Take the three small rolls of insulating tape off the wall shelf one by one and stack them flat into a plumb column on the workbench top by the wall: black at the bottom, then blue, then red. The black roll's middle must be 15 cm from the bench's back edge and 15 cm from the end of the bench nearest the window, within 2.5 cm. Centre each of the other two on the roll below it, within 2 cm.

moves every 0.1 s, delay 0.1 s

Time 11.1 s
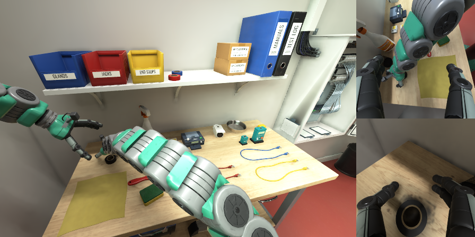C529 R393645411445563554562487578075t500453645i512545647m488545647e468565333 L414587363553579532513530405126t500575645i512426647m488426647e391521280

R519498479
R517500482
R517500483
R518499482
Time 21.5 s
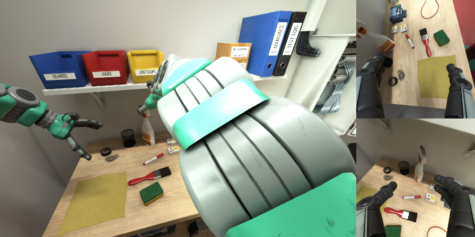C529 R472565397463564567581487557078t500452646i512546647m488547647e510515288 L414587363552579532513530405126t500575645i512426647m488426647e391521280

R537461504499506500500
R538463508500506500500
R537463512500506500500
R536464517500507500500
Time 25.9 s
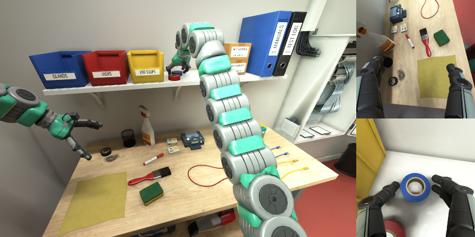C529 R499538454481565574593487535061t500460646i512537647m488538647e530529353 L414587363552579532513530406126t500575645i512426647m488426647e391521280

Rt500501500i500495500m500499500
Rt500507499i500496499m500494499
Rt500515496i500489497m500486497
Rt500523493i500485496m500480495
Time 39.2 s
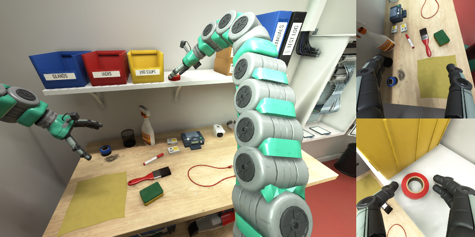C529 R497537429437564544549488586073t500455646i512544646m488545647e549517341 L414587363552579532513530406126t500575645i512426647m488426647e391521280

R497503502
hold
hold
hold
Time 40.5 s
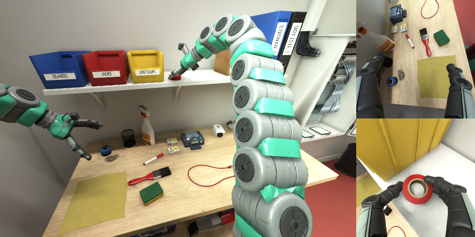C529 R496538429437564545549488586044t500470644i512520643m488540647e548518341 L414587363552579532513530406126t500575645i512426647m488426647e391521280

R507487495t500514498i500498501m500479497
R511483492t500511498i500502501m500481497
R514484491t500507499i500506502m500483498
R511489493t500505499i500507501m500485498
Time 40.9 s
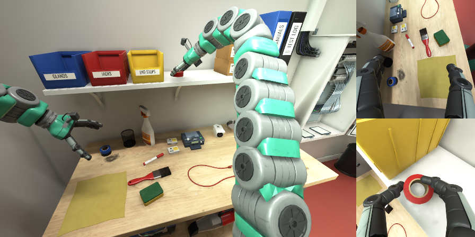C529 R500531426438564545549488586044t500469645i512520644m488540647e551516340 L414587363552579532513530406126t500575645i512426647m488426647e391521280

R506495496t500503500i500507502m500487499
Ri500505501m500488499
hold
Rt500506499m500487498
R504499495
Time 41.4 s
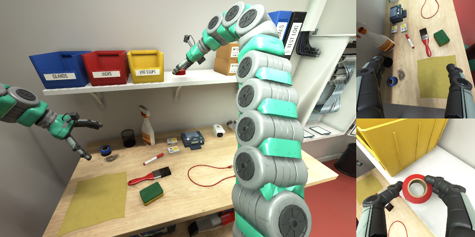C529 R501530425437564545549488586049t500467646i512526646m488538647e552516340 L414587363552579532513530406126t500575645i512426647m488426647e391521280

R512499487t500507498m500487498
R514500477
R509503468500499499500t500508498i500499500
R505507464t500509498m500486498
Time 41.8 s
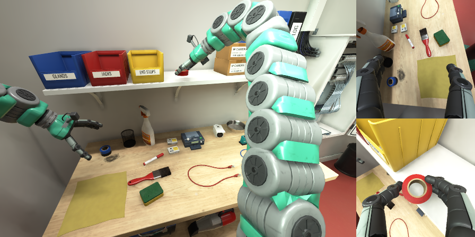C529 R505530420437564545549488586049t500466646i512527646m488538647e555512332 L414587363552579532513530405126t500575645i512426647m488426647e391521280

R496513461t500510498i500498499
R485520461500498500500e506492459
R474528466499497500500t500509498i500499500
R467533473499496500500
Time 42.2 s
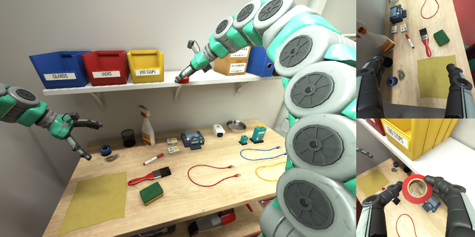C529 R501538402436564543547487587048t500467645i512525645m488538647e559506310 L414587363553579532513530405126t500575645i512426647m488426647e391521280

R464535482500496499500
R462536490500496499500
R460536495499496500500m500488499
R459537497499497500500
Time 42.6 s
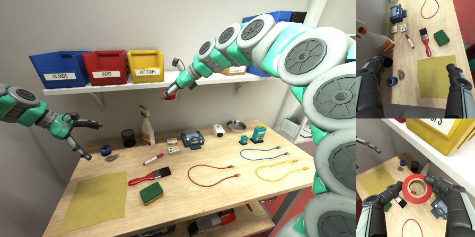C529 R485553395434564540542487590048t500467645i512525646m488538647e552509309 L414587363552579532513530405126t500575645i512426647m488426647e391521280

R459536501500498500500t500508499
R459535503500498500500m500486498
R458536507i500501500
R459536508
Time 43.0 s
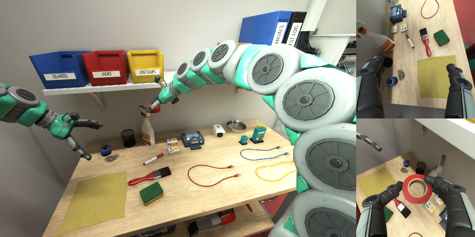C529 R467569396433565537538488591048t500467645i512525646m488538647e541515316 L414587363552579532513530406126t500575645i512426647m488426647e391521280

R459534510m500488498
R459534511501502501500
R459536513
R460535513500502500500
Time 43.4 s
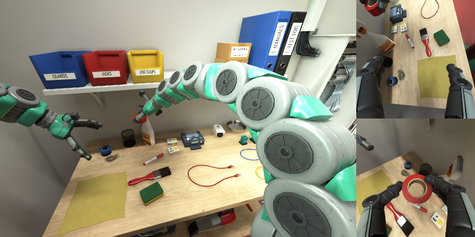C529 R449585400433564538540488591049t500467646i512526646m488538647e527523325 L414587363552579532513530406126t500575645i512426647m488426647e391521280

R461534514
R461536516m500487498
R463535519501499501500
R464537521501498501500
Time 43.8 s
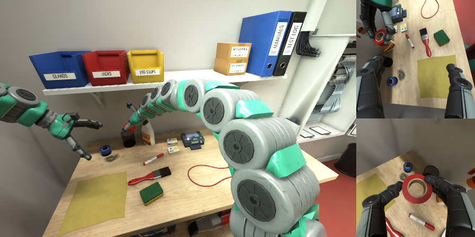C529 R432600407434565538540488591049t500467646i512526646m488538647e512533335 L414587363552579532513530406126t500575645i512426647m488426647e391521280

R462535519501497501500
R460534516501497500500
R457530513
R454530509
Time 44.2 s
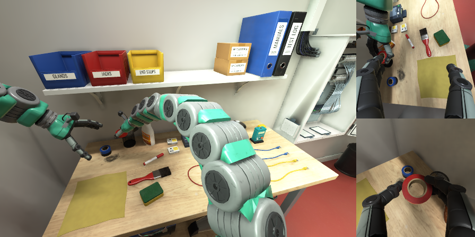C529 R415616414433565535536487592049t500467646i512526646m488538647e497547345 L414587363552579532513530406126t500575645i512426647m488426647e391521280

R452526507501501501500
R453528505500502501500
R458527504500502501500
R464527503501502501500
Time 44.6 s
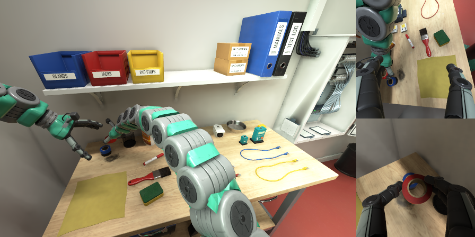C529 R395628417433565536537488592049t500467646i512526646m488538647e479561348 L414587363552579532513530406126t500575645i512426647m488426647e391521280

R474526503501502501500
R483521504
R491514503
R496510501
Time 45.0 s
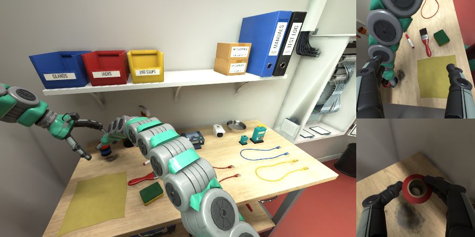C529 R385638418433565537539488591049t500467646i512526646m488538647e471570349 L414587363552579532513530406126t500575645i512426647m488426647e391521280

R498504500
hold
R500500499
hold
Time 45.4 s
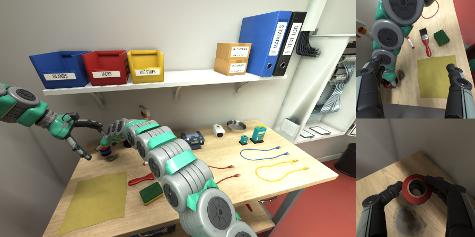C529 R384640418433564537539487591049t500467646i512526646m488538647e471571350 L414587363552579532513530406126t500575645i512426647m488426647e391521280

hold
R500502501
R501504501
R501505501
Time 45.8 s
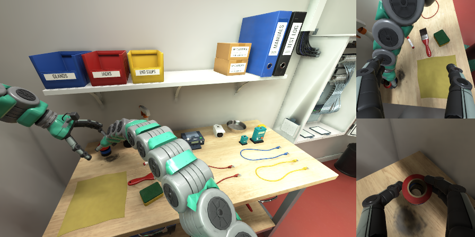C529 R384641418433564537539487591049t500467646i512526646m488538647e471571350 L414587363552579532513530406126t500575645i512426647m488426647e391521280

R501505501
R501505501
R501504501
R500503501
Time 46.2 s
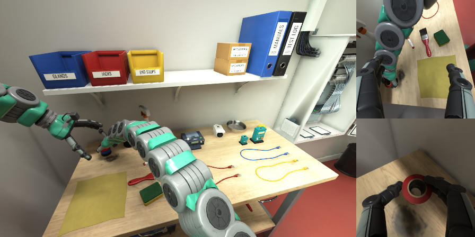C529 R385643419433564537539487591049t500467646i512526646m488538647e471572350 L414587363552579532513530406126t500575645i512426647m488426647e391521280

R500502501
R500501500
hold
R500501500
hold
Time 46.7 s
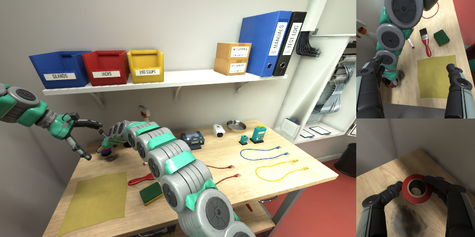C529 R385643419433564538539487591049t500466646i512526646m488538647e471573350 L414587363552579532513530406126t500575645i512426647m488426647e391521280

Rt500507499m500489499
Rt500503500m500495500
Rt500499500m500501500
Rt500499500i500501500
Rt500498500i500502500m500502500
Rt500498500i500503500m500502500
Rt500496500i500506500m500504500
Rt500491500i500518501m500509500
Rt500487500i500526501m500512500
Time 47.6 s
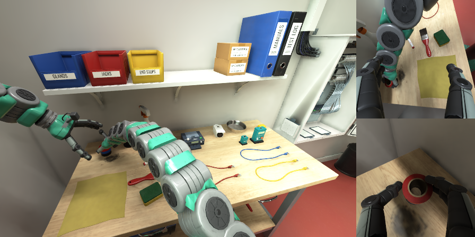C529 R385644419433564537539487591056t500463646i512529645m488542647e471573350 L414587363552579532513530406126t500575645i512426647m488426647e391521280

Ri500522500m500508500
Ri500509500m500502500
Ri500499500m500498500
Ri500497500m500497499
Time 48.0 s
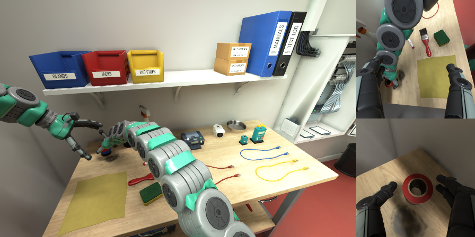C529 R385644419433564537539487591083t500451646i512550646m488550647e471573350 L414587363552579532513530406126t500575645i512426647m488426647e391521280

R506496497
R514490492
R522482488
R527475484
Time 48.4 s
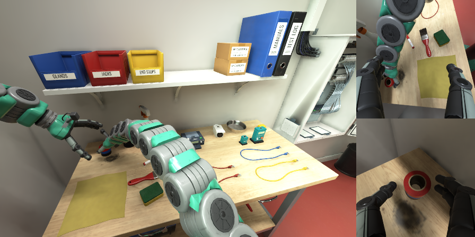C529 R390640416433564538539487591081t500451646i512548646m488548646e476567348 L414587363553579532513530405126t500575645i512426647m488426647e391521280

R532469482
R533467482
R530468483
R526472485
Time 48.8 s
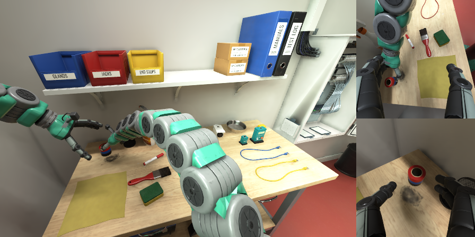C529 R404626408433564538539487591081t500451646i512548646m488548646e489551341 L414587363553579532513530405126t500575645i512426647m488426647e391521280

R521479489
R516483492
R509491495
hold
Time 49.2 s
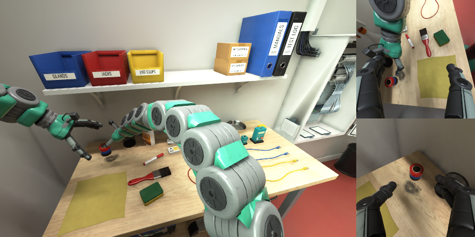C529 R411618404433564538539487591081t500451646i512548646m488548646e496544337 L414587363552579532513530405126t500575645i512426647m488426647e391521280

hold
hold
R500500500
hold
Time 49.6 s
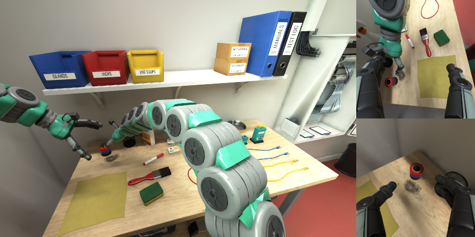C529 R411619404433564538539487591081t500451646i512548646m488548646e496544337 L414587363552579532513530406126t500575645i512426647m488426647e391521280

hold
hold
hold
hold
